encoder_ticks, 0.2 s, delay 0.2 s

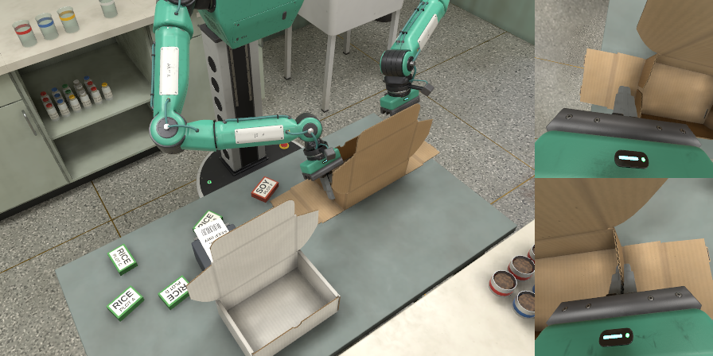R joints 53 32 -74 99 28 -73 65, 655 -117 24, 55 3 -83, 4 -100 -1, 2. L joints 81 39 -96 103 62 -74 72, 623 163 99, 31 1 -95, 4 -100 0, 0. Torso joints 678. Base. Camera 1301 -702 1048, -58 34 -74, 54 84 -5
2648,2409,1207,3172,2371,1213,2785,2,2967,2489,954,3225,2759,1208,2869,0,678,0,0,2048

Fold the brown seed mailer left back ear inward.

2640,2411,1203,3167,2363,1231,2785,0,2953,2579,957,3152,2928,1194,2672,0,676,0,0,2048
